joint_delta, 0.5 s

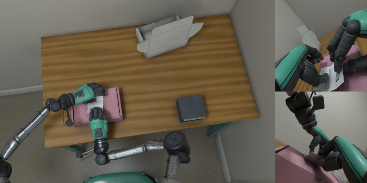R joints 71 25 -108 113 139 95 -75, 496 20 911, 86 5 -51, 51 3 86, 0, tips 15 42 123, 22 52 125, 4 52 124, -12 48 120, -27 49 110. L joints 72 41 -76 88 117 -30 -52, 567 -1 903, 17 -45 -88, -32 82 -48, 42, tips 15 -20 123, 21 -76 125, 4 -77 125, -12 -78 122, -28 -79 109. Torso joints 239. Base. Camera 179 -152 2111, 31 -3 -95, -10 -99 0

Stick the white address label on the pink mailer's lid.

R501501501500501498501500t502515493i499488496m500494497r500500500 L486493503488503500484507t500507501i500499500m500500500r500501500l500500500 B500500500
